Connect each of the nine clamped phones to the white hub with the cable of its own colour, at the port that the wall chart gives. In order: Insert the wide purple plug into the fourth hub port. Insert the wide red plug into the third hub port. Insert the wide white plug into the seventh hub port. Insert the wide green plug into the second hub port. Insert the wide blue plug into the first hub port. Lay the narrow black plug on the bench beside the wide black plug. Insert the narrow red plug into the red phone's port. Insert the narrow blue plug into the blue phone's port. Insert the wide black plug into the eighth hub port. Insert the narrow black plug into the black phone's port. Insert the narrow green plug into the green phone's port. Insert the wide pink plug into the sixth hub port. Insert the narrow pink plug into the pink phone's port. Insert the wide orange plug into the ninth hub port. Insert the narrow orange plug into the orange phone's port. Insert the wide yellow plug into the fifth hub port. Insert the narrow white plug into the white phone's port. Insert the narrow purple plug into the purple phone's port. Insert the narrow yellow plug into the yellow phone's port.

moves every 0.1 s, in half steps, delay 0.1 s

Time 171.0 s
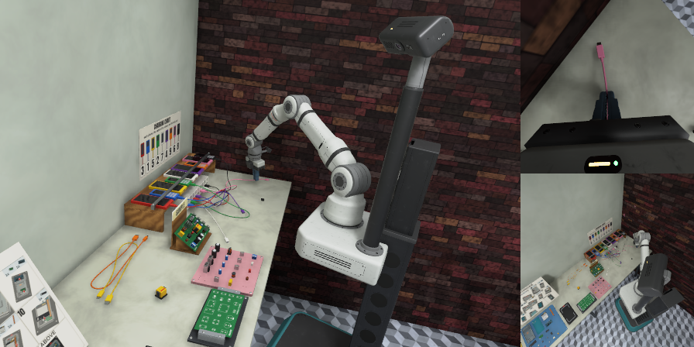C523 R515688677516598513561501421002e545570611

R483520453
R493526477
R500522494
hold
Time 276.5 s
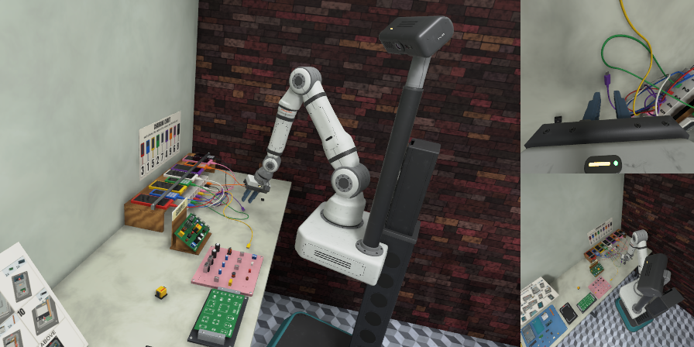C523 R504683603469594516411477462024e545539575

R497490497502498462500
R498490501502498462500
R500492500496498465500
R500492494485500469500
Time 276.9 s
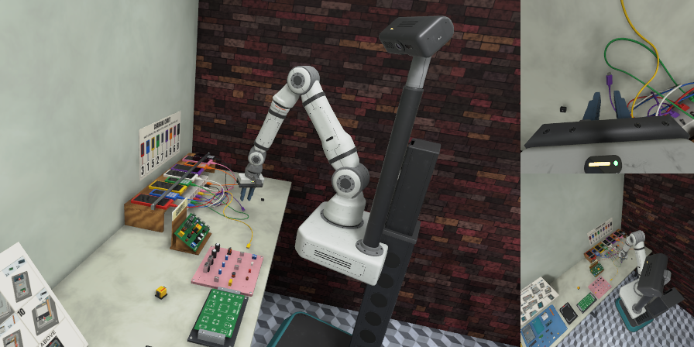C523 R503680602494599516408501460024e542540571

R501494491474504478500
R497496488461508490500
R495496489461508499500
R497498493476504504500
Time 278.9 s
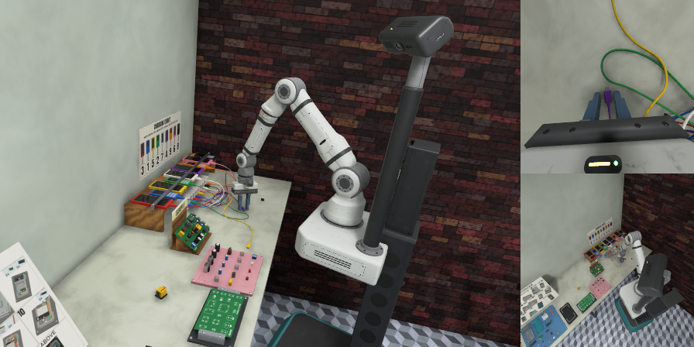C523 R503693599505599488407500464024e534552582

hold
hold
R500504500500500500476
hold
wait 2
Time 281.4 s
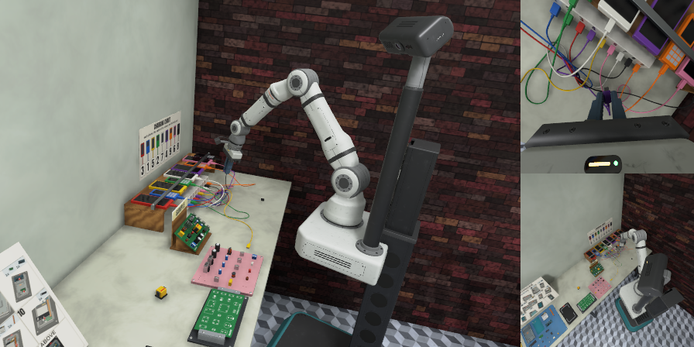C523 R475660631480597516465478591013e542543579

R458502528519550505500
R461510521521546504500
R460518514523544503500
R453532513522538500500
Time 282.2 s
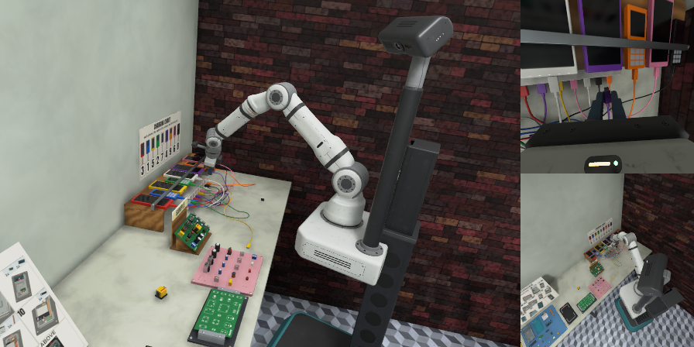C523 R456669639494588547514455588013e524560577

hold
hold
hold
hold
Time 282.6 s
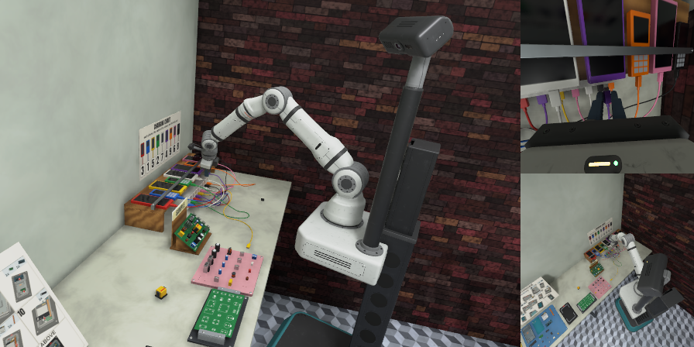C523 R455670639494588547515455588013e523561577

R498500505
R495498509
R491498510
R492500506501500502500
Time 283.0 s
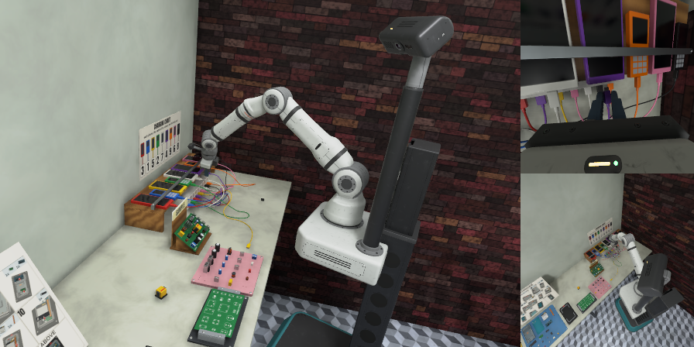C523 R454670640494588547515455588013e522562578

R494500500
hold
hold
hold
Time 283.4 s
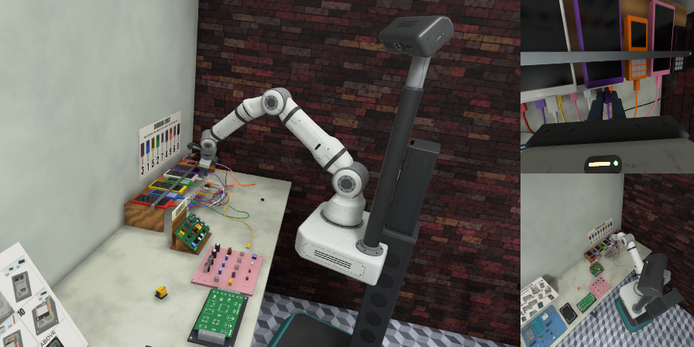C523 R453670640493588547515454588013e522562578

R498500501
R494498502499502498500
R490498502
R488500503
R487498501
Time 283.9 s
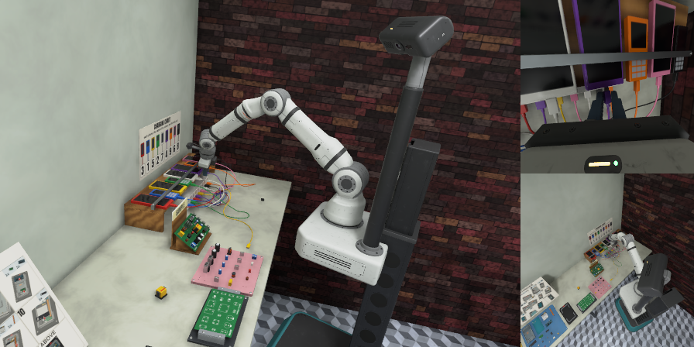C523 R452670641495589546515455588013e521564578

R486498502
hold
hold
hold
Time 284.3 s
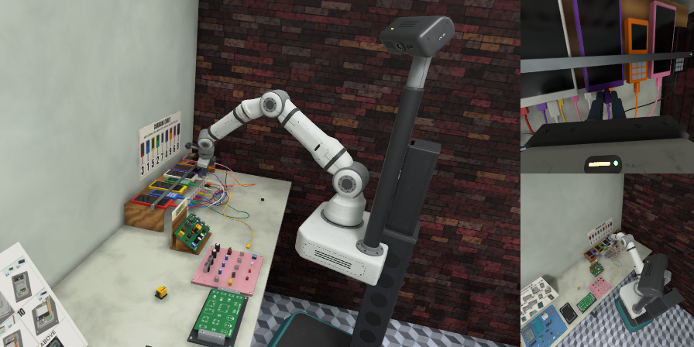C523 R451670641496589546515455588013e521564578

R486498504
R483498505
R478498505
R476498506
hold
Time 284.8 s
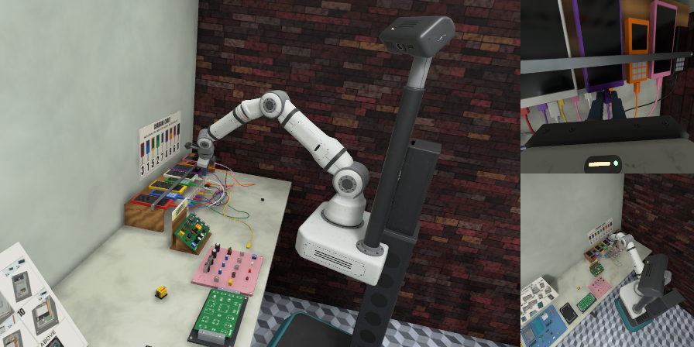C523 R451670641497589546515455588013e520566578

hold
R493498503
R501498502
R503498501
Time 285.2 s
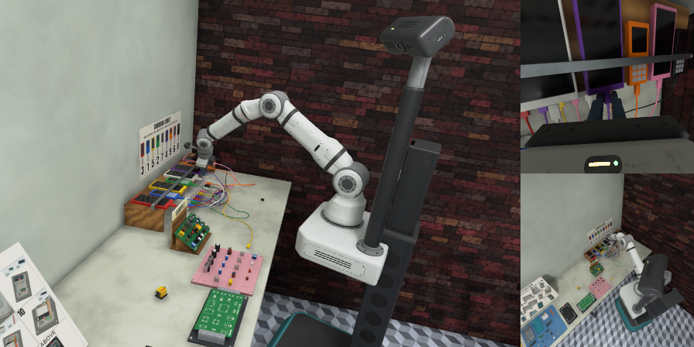C523 R450670641496589546515455588013e520565578

hold
hold
R503498501500500500515
hold
hold
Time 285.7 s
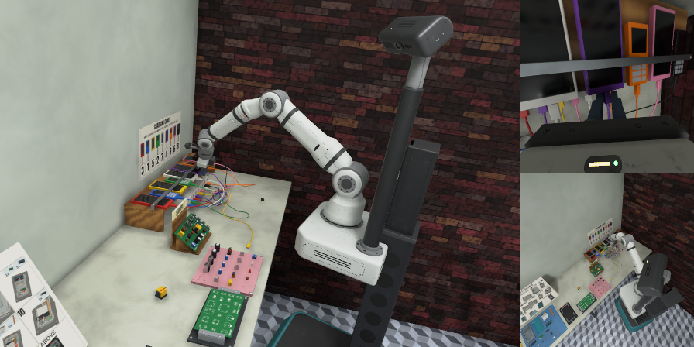C523 R450670641494588546515455588013e521564578

hold
hold
hold
hold
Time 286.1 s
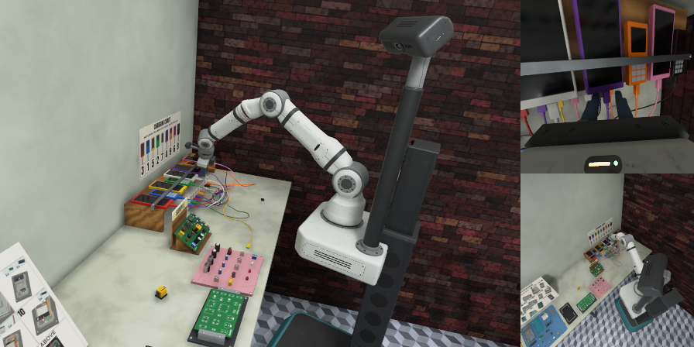C523 R451670641494588546515455588028e521564578

hold
R504478488501498502496
R508458477497498503500
R522436469481498506500
R537434463464498506500
R553440441452486505500
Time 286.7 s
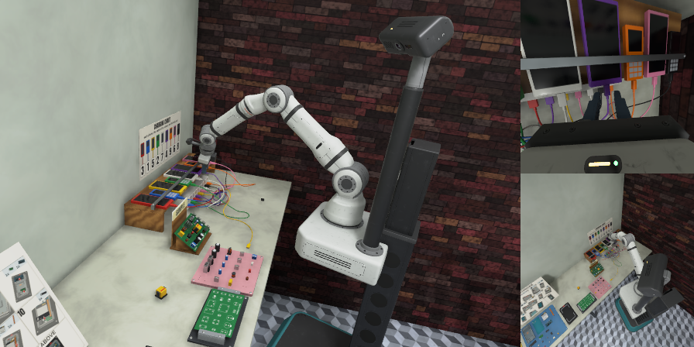C523 R453661636491591539515462591024e528554576

R564456410451470503500
R568472383460456502500
R567488370470448500500
R568498366478444498500
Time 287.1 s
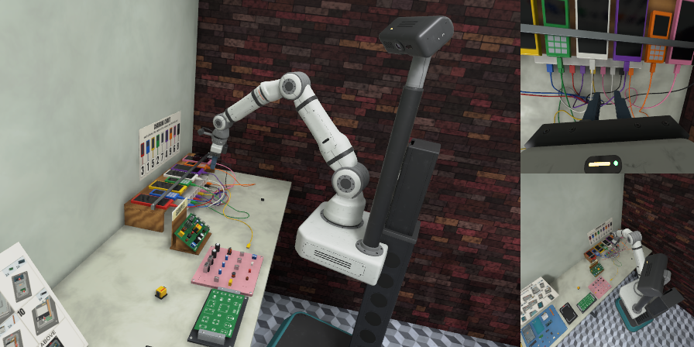C523 R465653618484598509495490599024e541541572

R568502366485444495500
R568506368492444497500
R568510368497444497500
R569516369497444499500
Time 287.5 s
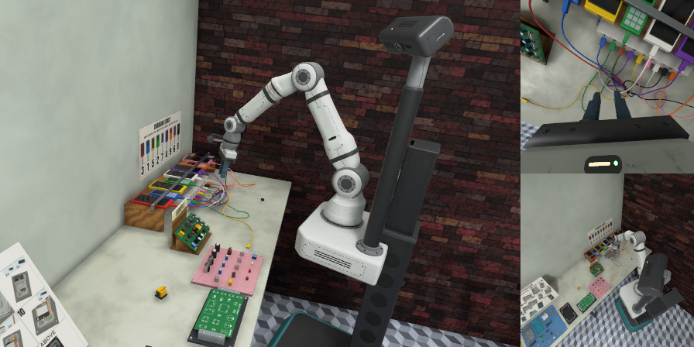C523 R479654591485599495458498591024e549532562

R567520370497444499500
R568524372497444499500
R568526372499444498500
R567530375499444498500
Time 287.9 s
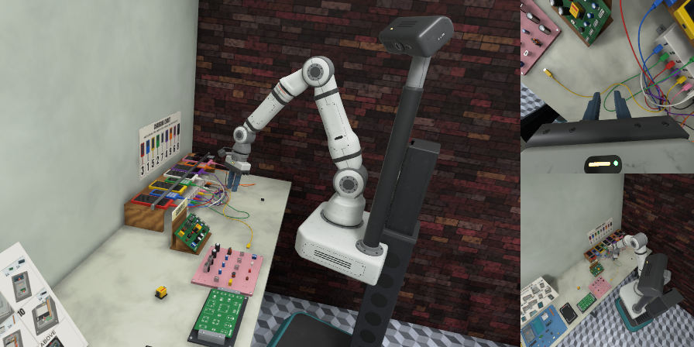C523 R492658566489599489427499568024e554528552

R567536375499446498500
R565540375498446501500
R563546381498448501500
R552556402497458499500
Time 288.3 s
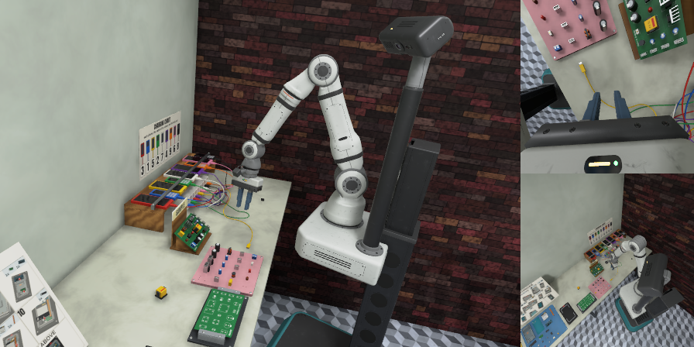C523 R505665541494599486407499537024e554527543

R540566429499468498500
R522562460499482498500
R510550483
R501528497
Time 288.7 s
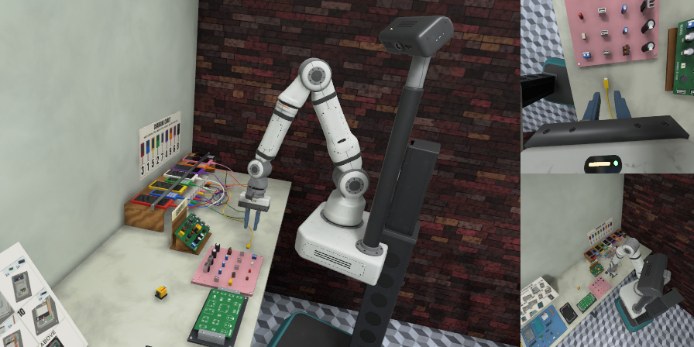C523 R512677528497599485402500519024e544532538

hold
hold
hold
hold
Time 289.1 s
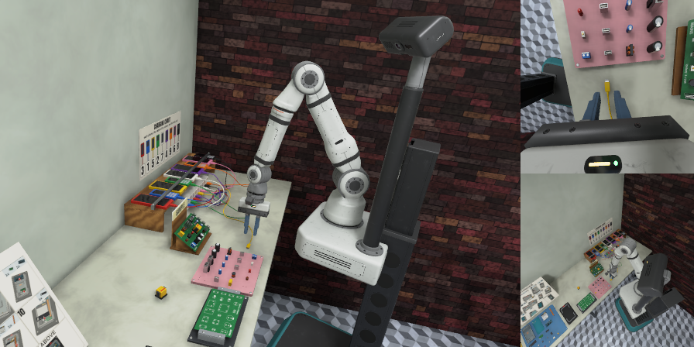C523 R512679528497599485402500519024e542533538

R501514497
R500530496
R500546494498500501500
R498548494
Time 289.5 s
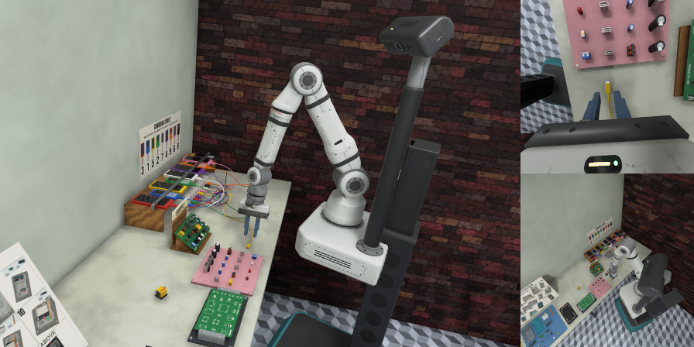C523 R511683528497599484402500519024e537537537

R501540497
R502528499
R502518499
R500512500
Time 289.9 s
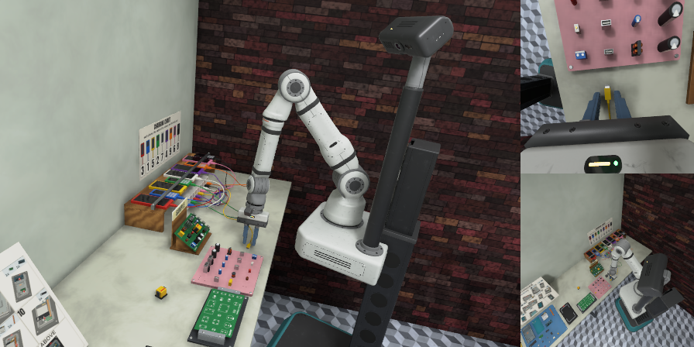C523 R512691527497599483402500519024e531542537

R500510500
R500508500
R500506500
R500504500
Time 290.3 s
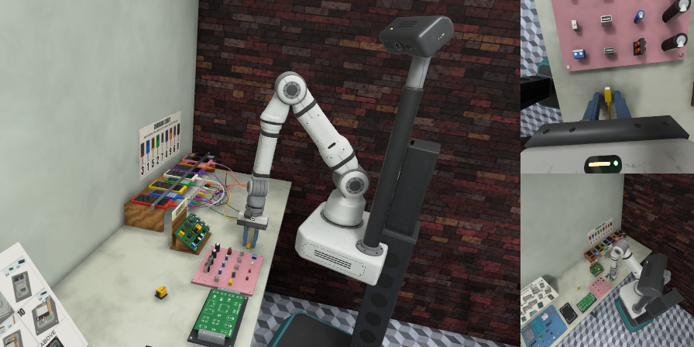C523 R511693527497599483402500519024e529543537

hold
hold
R500504500500502500476
hold
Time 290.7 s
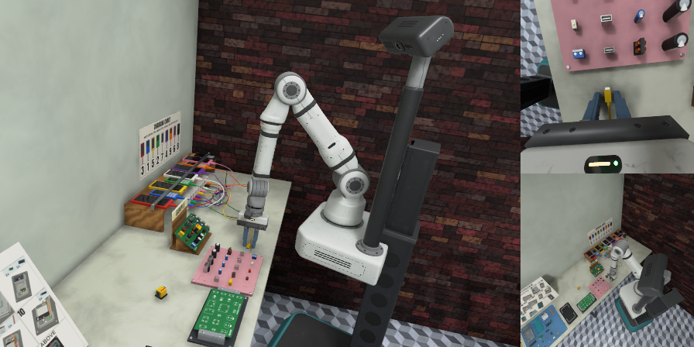C523 R512693527497599483402500519024e529543537

hold
hold
hold
hold
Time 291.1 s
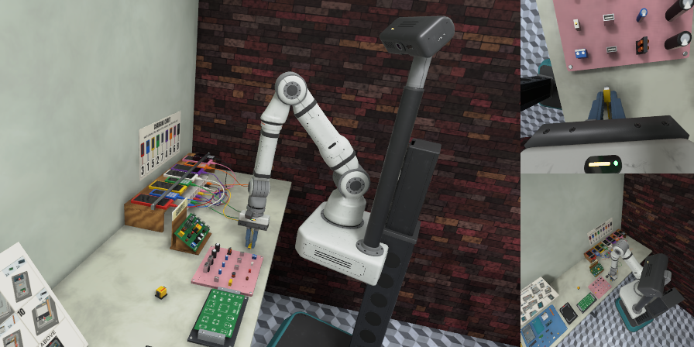C523 R513693527497599483402500520011e529543537

hold
hold
R492494501
R490482502
R491466504500504500500
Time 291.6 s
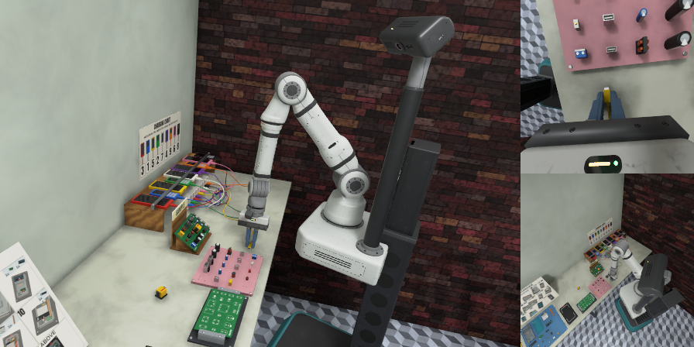C523 R512692527497599483402500520011e530542537

R491454510500510500500
R481444523500520500500
R468438537500532500500
R454432556498548501500
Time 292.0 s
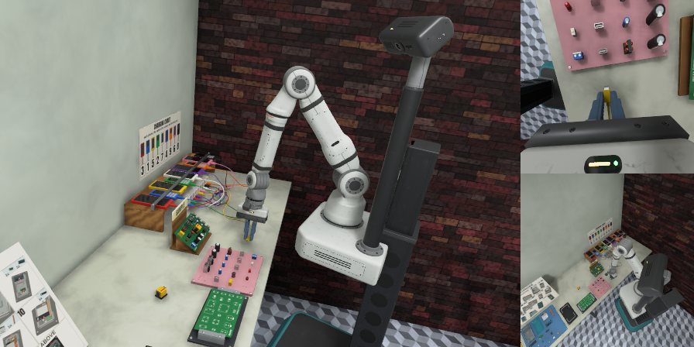C523 R509683530495599484404500529011e540535540

R442430570498562501500
R434428582498570501500
R430430586500574500500
R426434587500576500500
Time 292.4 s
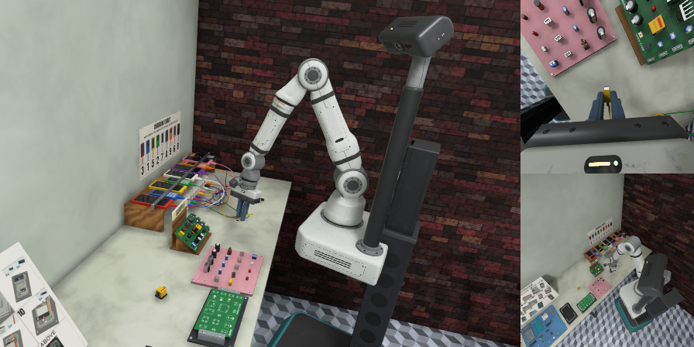C523 R497668545488598486425500566011e550529546

R417440587500576500500
R410454585498572501500
R403468584499568503500
R398486582501564502500
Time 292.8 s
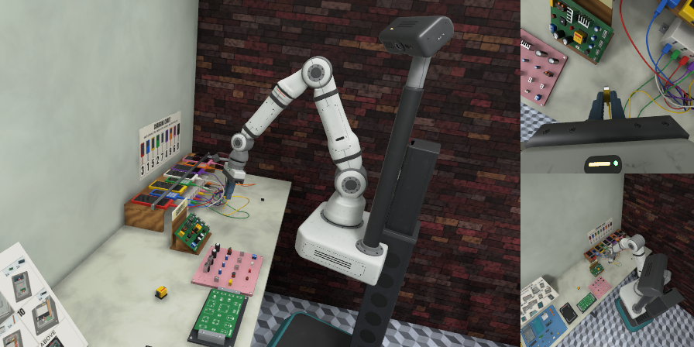C523 R480657562483598493466501594011e548530552

R392498578501558502500
R390516570501552502500
R394532562501544502500
R410546544501532502500
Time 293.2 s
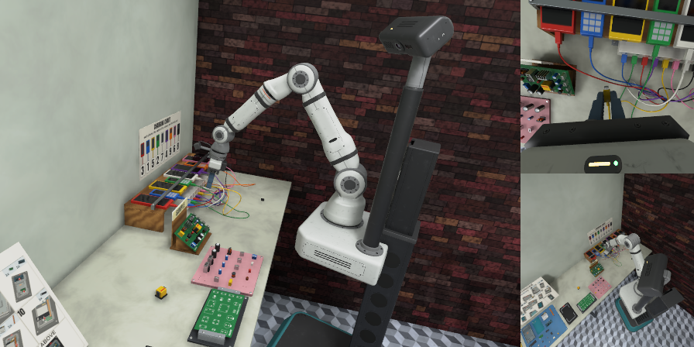C523 R459658577481598501504500600011e535541557

R430552529501518502500
R452548514501508502500
R470536506
R486520502
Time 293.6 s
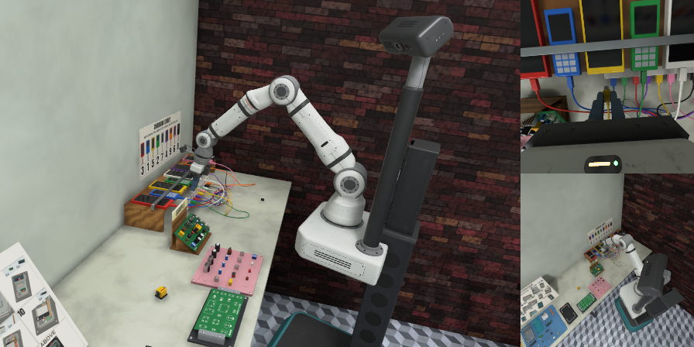C523 R446668583481598503517500599011e524551560

R496508500
hold
hold
hold
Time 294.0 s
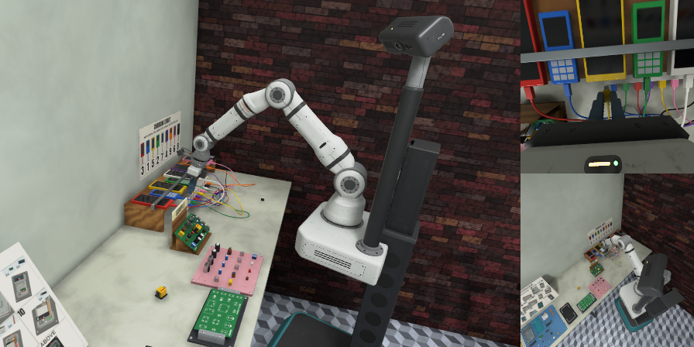C523 R445669583481598503516500599011e524552560

hold
R496498502
R491498504
R486498504
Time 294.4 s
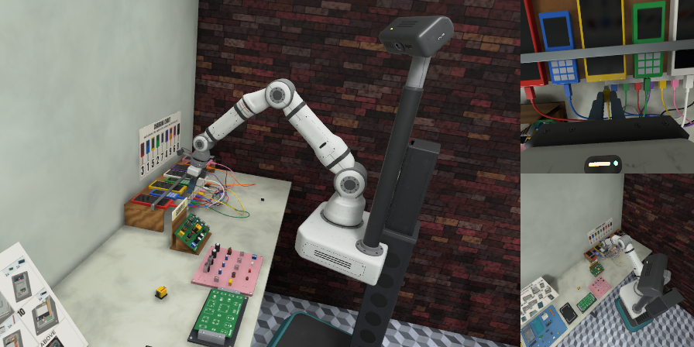C523 R444669583481598503516500599011e523552561

R486500504
R486500502
R487500501
R484498502498500501500
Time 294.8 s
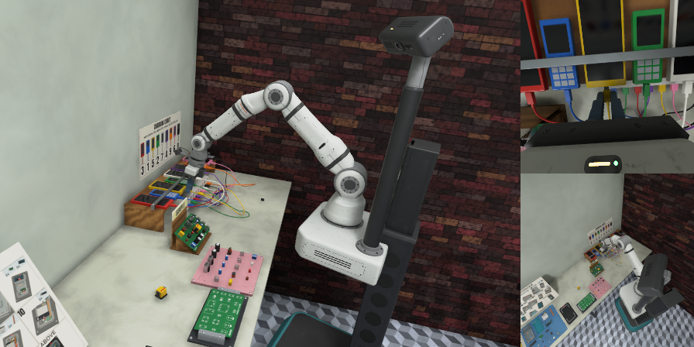C523 R442669584482598503516500599011e522554561

R479498502
R477498503
R476500504
hold
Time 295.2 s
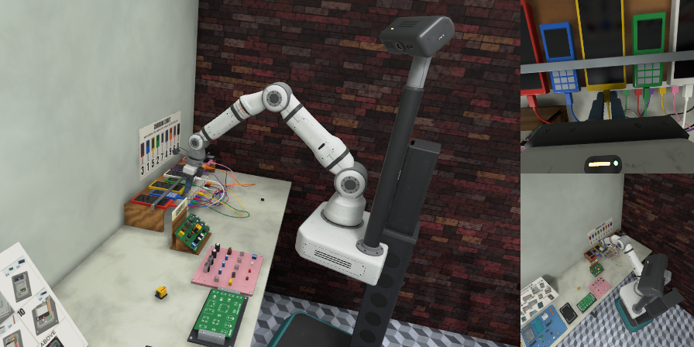C523 R441669584483599502517501599011e521556561

hold
R492500501
R502500499502500506500
R504500498
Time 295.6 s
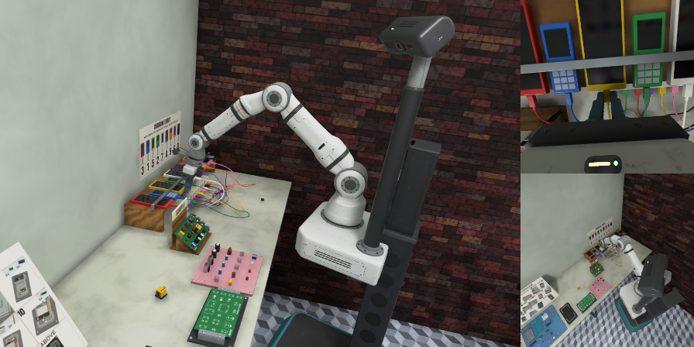C523 R441669584482598503517500599011e521555561

hold
R504498498
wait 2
R504498498499500498517
hold
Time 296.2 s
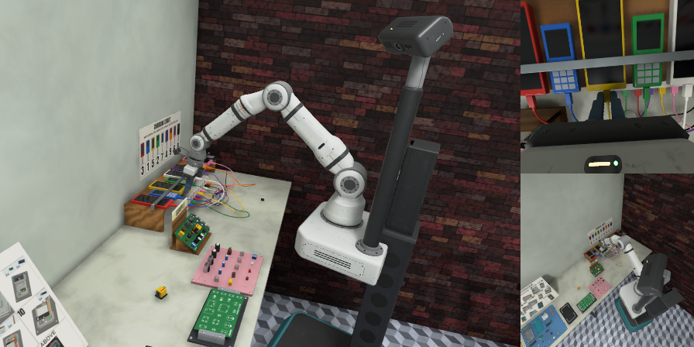C523 R441669584481598503517500599011e522554561

hold
hold
hold
hold
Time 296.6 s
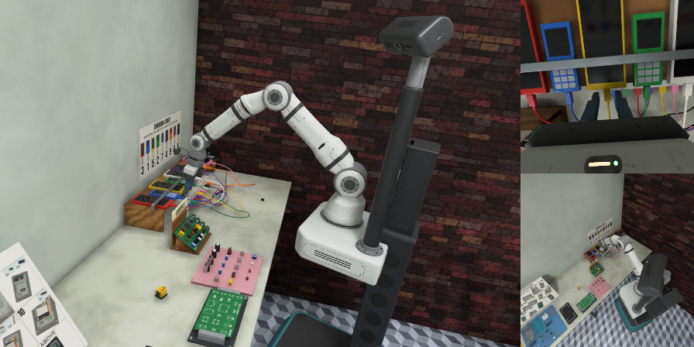C523 R441669584482598503517500599028e522554561

R506480500500500500531
R516458498
R540436492501502502500
R565434484502504504500
R595446473502506504500
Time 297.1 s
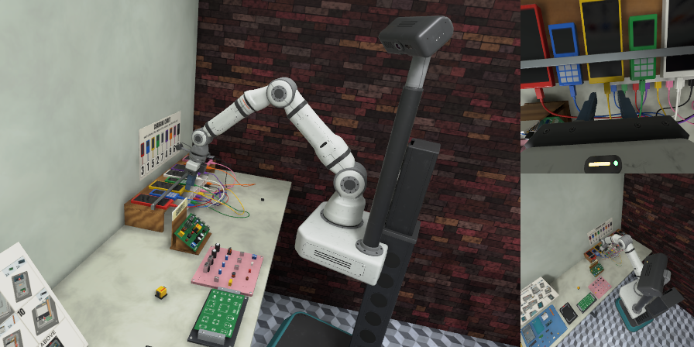C523 R446661583481598503517500598047e530545559

R616464467502508504500
R626476465500508504500
R626482465500510506500
R614486468500508504500
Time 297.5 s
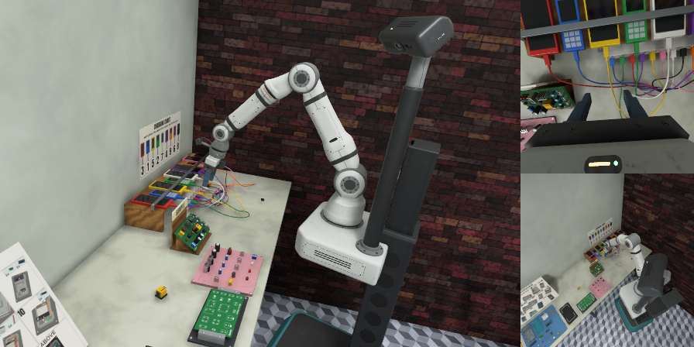C523 R469653576477597505522500597059e549531553

R596488471501508502500
R571490479501506502500
R550494486
R527498493
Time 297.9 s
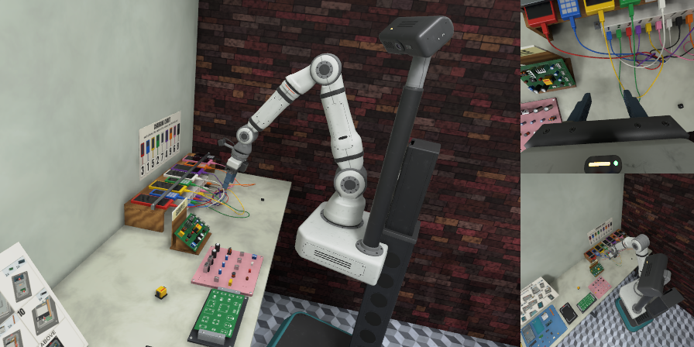C523 R487651571475596507527500596059e561524549

hold
hold
hold
hold
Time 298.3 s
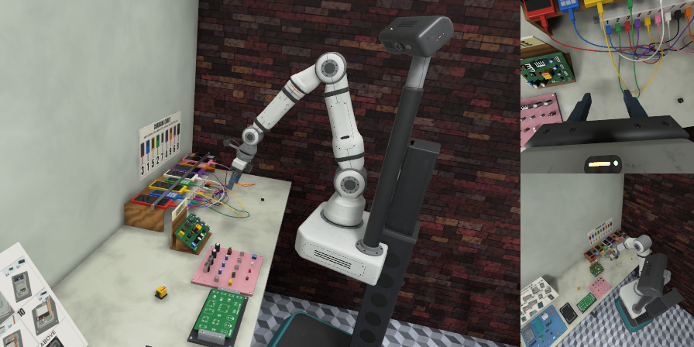C523 R489651570475597507527500596059e562524549

hold
hold
hold
hold
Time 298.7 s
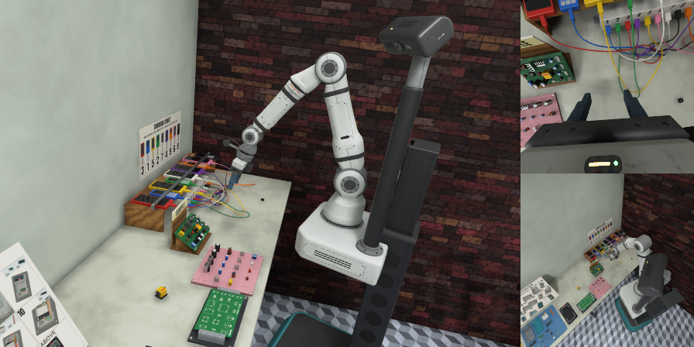C523 R489651570475597507527500596059e562524549

hold
hold
hold
hold
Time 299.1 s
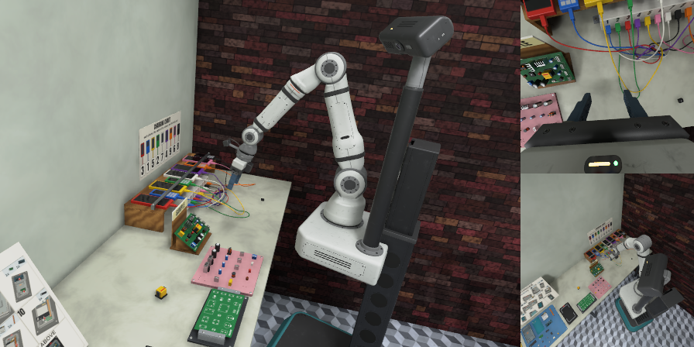C523 R489651570475597507527500596059e562524549

done
